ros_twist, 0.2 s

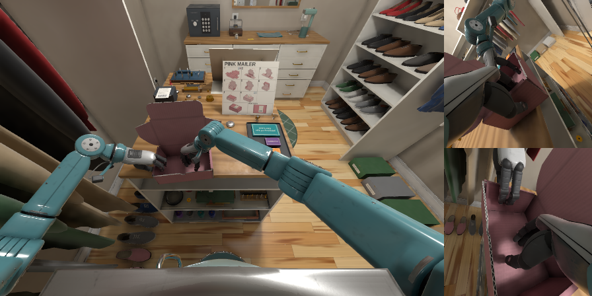R 472 129 23, -20 2 -98, 57 81 -10, 34, tips 15 22 125, 21 71 125, 4 72 125. L 443 256 44, 14 -19 -97, -15 97 -21, 11, tips 15 -34 123, 21 -59 124, 4 -61 124. Base. Head 0 50. Camera 126 0 553, 64 0 -77, 0 -100 0

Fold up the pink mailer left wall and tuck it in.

right_twist: {linear: {x: 0.000, y: 0.000, z: 0.000}, angular: {x: 0.00, y: 0.00, z: 0.00}}
right_gripper: {position: 0.041}
right_thumb: {thumb_x: 0.000, thumb_y: 0.000, thumb_z: 0.000}
right_index: {index_x: 0.000, index_y: 0.000, index_z: 0.000}
right_middle: {middle_x: 0.000, middle_y: 0.000, middle_z: 0.000}
left_twist: {linear: {x: -0.003, y: 0.004, z: 0.008}, angular: {x: -0.10, y: 0.00, z: 0.00}}
left_gripper: {position: 0.000}
left_thumb: {thumb_x: -0.003, thumb_y: -0.015, thumb_z: -0.006}
left_index: {index_x: 0.001, index_y: 0.010, index_z: -0.002}
left_middle: {middle_x: 0.001, middle_y: 0.014, middle_z: 0.000}
cmd_vel: {linear: {x: 0.000, y: 0.000}, angular: {z: 0.00}}
head: {pan: 0.00, tilt: 0.00}
